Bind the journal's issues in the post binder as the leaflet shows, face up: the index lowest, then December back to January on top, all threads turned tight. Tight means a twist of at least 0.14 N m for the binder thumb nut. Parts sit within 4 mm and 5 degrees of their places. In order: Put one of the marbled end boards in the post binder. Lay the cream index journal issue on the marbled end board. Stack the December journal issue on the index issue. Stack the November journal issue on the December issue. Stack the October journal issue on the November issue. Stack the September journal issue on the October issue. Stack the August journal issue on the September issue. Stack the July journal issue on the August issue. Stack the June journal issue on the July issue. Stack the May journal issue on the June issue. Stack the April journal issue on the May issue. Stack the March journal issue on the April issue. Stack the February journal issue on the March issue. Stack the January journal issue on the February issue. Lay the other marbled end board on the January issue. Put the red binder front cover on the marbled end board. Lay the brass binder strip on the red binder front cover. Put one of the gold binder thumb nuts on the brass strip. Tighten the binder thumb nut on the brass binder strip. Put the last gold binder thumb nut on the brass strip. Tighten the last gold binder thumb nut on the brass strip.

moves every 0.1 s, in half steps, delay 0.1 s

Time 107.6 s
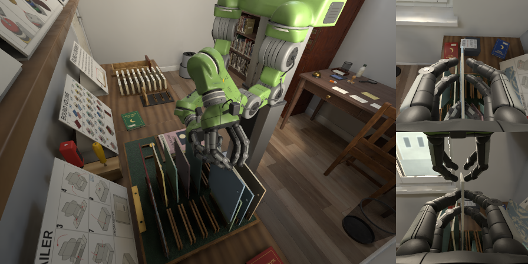C542 R518602339539500408408500461000t519494646i518509645m482508646r482493646e523607468 L526589322528570434408500461013t518515647i518486647m482485646r482515647e553595402

R491496530 L502480504
R480498555 L502474504
R466498583500498500500
R457496602500496500500 L501492506
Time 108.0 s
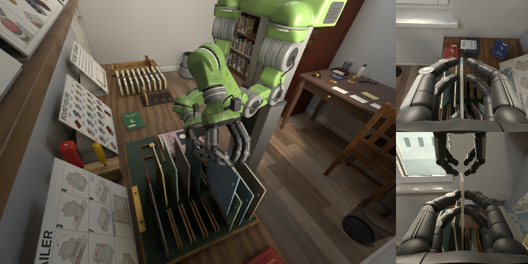C542 R514602349539501408408500461000t519494646i518509645m482508646r482493646e523611476 L526585321528570434408500461013t518515647i518486647m482485646r482515647e553592401

R452496613500494500500
R450498616497492499500
R451500618497492499500
R451500618500492500500 L495494498
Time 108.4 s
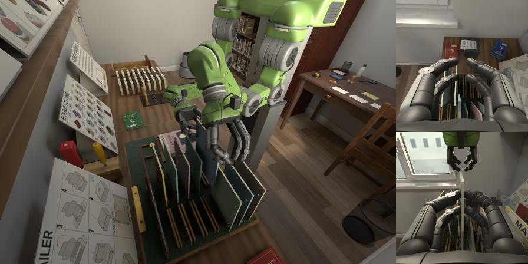C542 R505602370542500409409500458000t519494646i518509645m482508646r482493646e523614487 L526585322528570434408500461013t518515647i518486647m482485646r482515647e553592401

R451498618500494500500 L478486494497500499500
R449498617497494499500 L458474488
R444498616497494499500 L433460482495500498500
R442498615 L418452477493500499500
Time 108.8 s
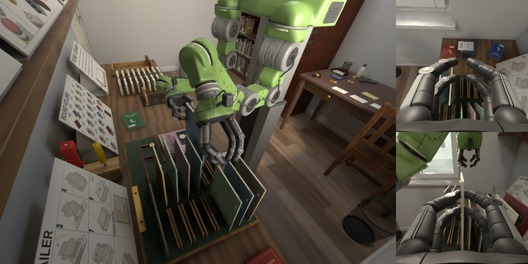C542 R495602394545500411411500455000t519494646i518509645m482508646r482493646e523617499 L520582319529569433408500460013t518515647i518486647m482485646r482515647e549589399

R441498614 L413450477492500497500
R444502610503498492500 L425454478493502499500
R448510600512500477500 L445464485494502501500
R455518586518500461500 L470478491496502500500
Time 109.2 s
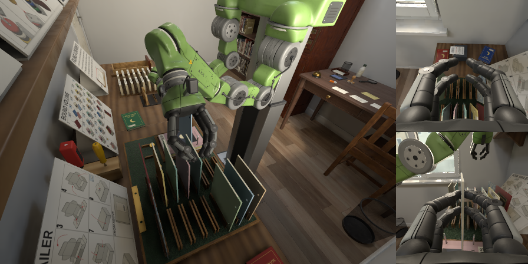C542 R483602416546500411411504454000t519494646i518509645m482508646r482493646e522617506 L503572314531565431408501460013t518515647i518486647m482485646r482515647e535579394

R461524570524502450500 L488488499
R466526557526502445500
R469530549528502444500
R469536544528504444500
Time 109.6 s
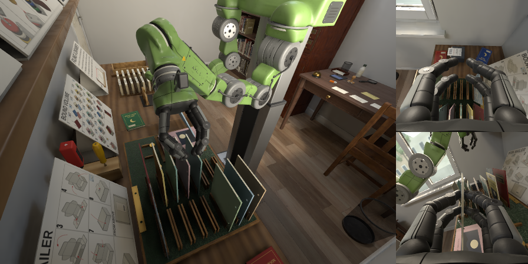C542 R474607430544500410419542460000t519494646i518509645m482508646r482493646e520617509 L500570313531564430408500460013t518515647i518486647m482485646r482515647e532576392

R472544536527504442500
R477552528525502443500
R483562516526502445500
R486572508526502445500
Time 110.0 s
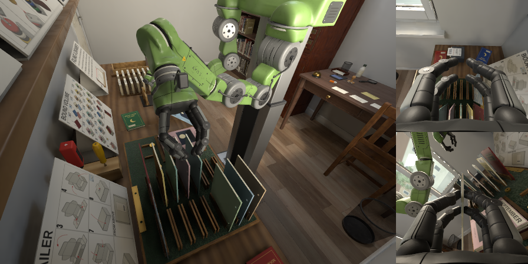C542 R469618437542499409443578473000t519494646i518509645m482508646r482493646e518616511 L500570313530564429408500461013t518515647i518486647m482485646r482515647e532576393

R489578500525504443500
R492580497526504445500
R494576496524502450500
R494564496520502456500
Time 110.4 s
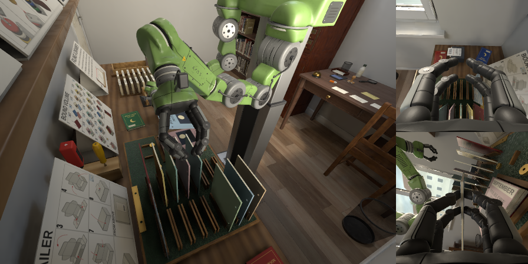C542 R466634437540499408479597490000t519494646i518508645m482508646r482493646e515617511 L500570313530564429408500461013t518515647i518486647m482485646r482515647e532576393

R495546498515502469500
R498528501509502481500
R501512502505502491500
R503502501
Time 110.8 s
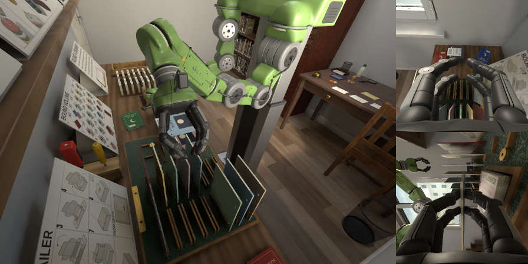C542 R465644436539499408500600499000t519494646i518508645m482508646r482493646e511618510 L500570313530564429408500461013t518515647i518486647m482485646r482515647e532576393

hold
hold
R509496485498498501500
R514496468496498502500
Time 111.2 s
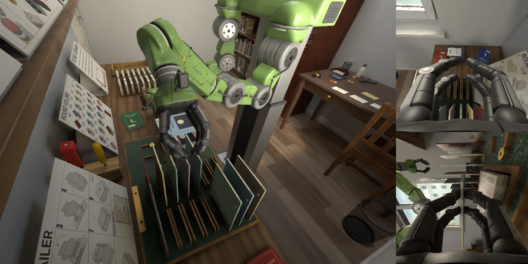C542 R465643436539500408500600500000t519494646i518508645m482508646r482493646e512618510 L500570313530564429408500461013t518515647i518486647m482485646r482515647e532576393

R518498457
R518502457
R514508472
R506512489
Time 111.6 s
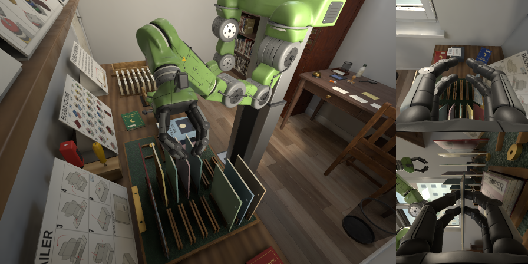C542 R468644427540499408499600499000t519494646i518508645m482508646r482493646e513619507 L500570313530564429408500461013t518515647i518486647m482485646r482515647e532576393

R502516499t500522487i499468479m499467478r499532479
R501518502503500501500
R502524499511500506500
R502528499518500507500
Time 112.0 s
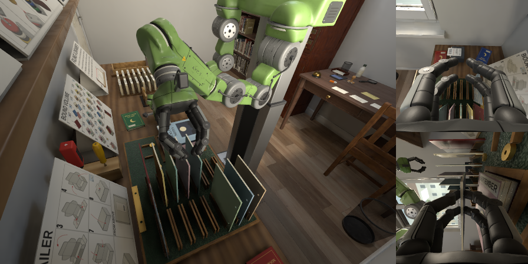C542 R468648426540501408498600500000t519494646i518508645m482508645r482493646e512619507 L500570313530564429408500461013t518515647i518486647m482485646r482515647e532576393

R504526498518500507500
R504522498516502506500
R503512501509500505500
Re495484498
